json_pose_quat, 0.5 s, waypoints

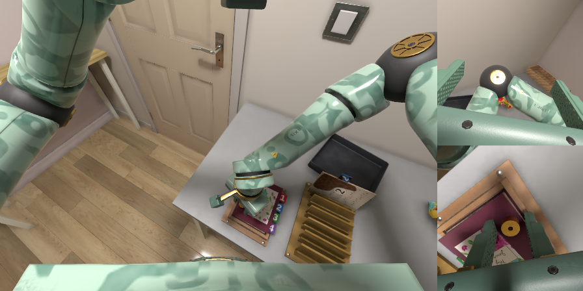R 296 -71 61, 0 0 -100, 79 62 0, 36. L 354 -118 575, 15 -99 -7, -96 -16 23, 110. Base. Head 0 54. Camera 129 0 594, 59 0 -81, 0 -100 0
{"right": {"position": [0.296, -0.071, 0.061], "rotation": [0.002, -0.438, -0.899, 0.001], "gripper": 0.036}, "left": {"position": [0.354, -0.118, 0.575], "rotation": [0.501, 0.607, -0.408, 0.462], "gripper": 0.110}, "base": [0.000, 0.000, 0.000], "head": [-0.002, 0.942]}

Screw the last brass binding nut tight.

{"right": {"position": [0.296, -0.070, 0.061], "rotation": [0.003, 0.108, -0.994, -0.001]}, "left": {"position": [0.353, -0.117, 0.575], "rotation": [0.501, 0.607, -0.408, 0.463]}, "head": [-0.015, 0.940]}
